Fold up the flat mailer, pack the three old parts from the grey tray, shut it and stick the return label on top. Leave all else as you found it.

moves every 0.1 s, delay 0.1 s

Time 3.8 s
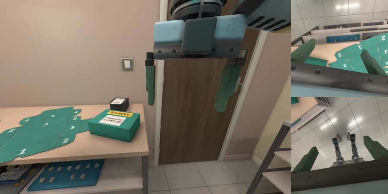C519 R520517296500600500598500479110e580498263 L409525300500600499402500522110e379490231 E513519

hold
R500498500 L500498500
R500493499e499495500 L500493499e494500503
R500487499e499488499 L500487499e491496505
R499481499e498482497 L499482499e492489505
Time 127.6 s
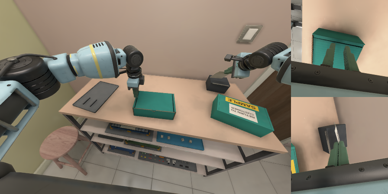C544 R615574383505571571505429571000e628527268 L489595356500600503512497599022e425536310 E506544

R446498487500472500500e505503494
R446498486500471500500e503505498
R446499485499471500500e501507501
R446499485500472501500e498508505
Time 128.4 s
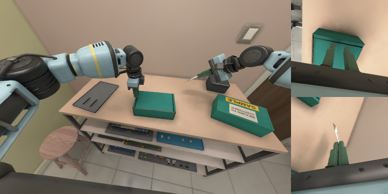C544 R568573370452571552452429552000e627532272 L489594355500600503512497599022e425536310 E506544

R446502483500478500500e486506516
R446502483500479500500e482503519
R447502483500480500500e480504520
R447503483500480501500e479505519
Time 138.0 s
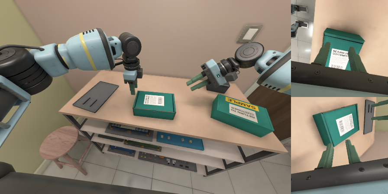C544 R554573348430571509430429508030e626540273 L487583351500600500512500599044e423531309 E506544

hold
hold
hold
hold
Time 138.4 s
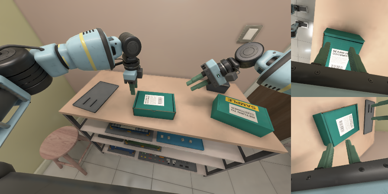C544 R554573348430571509430429508030e626540273 L487583351500600500512500599044e423531309 E506544

done
